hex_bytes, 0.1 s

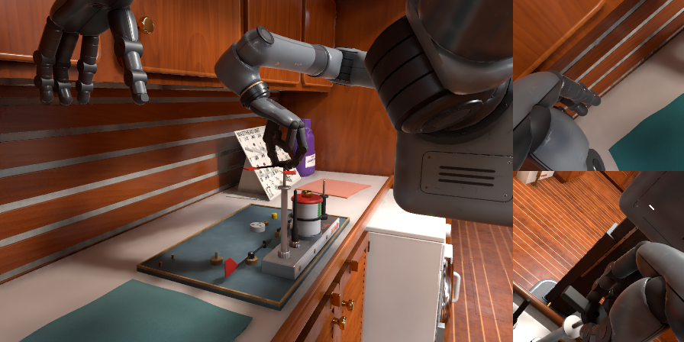R 59 130 761, -1 100 0, 93 0 -38, 19, tips 17 27 123, 25 64 124, 6 62 124, -14 43 57. L -182 -7 446, 0 100 1, 87 0 -50, 96, tips 17 13 122, 29 -106 123, 6 -107 125, -18 -107 121. Base. Camera 390, 0 20 98, 100 1 0

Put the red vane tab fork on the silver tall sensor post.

7FF7FF80D800800800F3A800800800800800800800800800800800800800800800800800800000800800800800800800800800800800800800800800800
